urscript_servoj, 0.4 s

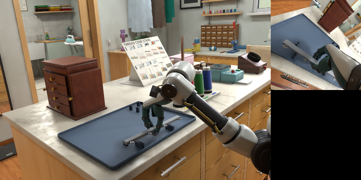R joints 21 -6 113 -23 -97 19, 484 -257 45, 0 0 -100, 87 -49 0, 13, tips 15 32 124, 24 60 125, 7 60 125, -10 40 63, -21 39 57. Torso joints 339. Base. Camera 315 488 416, 28 -92 -29, -96 -27 -7
servoj([0.3617, -0.1017, 1.9771, -0.4071, -1.6942, 0.3398])
rq_move(220)
set_thumb([0.015, 0.032, 0.124])
set_index([0.024, 0.060, 0.125])
set_middle([0.007, 0.060, 0.125])
set_ring([-0.010, 0.040, 0.063])
set_little([-0.021, 0.039, 0.057])
set_torso([0.339])
set_base([0.000, 0.000, 0.0000])

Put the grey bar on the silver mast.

servoj([0.5159, -0.0062, 1.9448, -0.3426, -1.8267, 0.2878])
rq_move(255)
set_thumb([0.016, 0.048, 0.119])
set_index([0.023, 0.053, 0.122])
set_middle([0.006, 0.050, 0.121])
set_ring([-0.010, 0.040, 0.058])
set_little([-0.021, 0.040, 0.054])
set_base([0.000, 0.000, 0.0001])
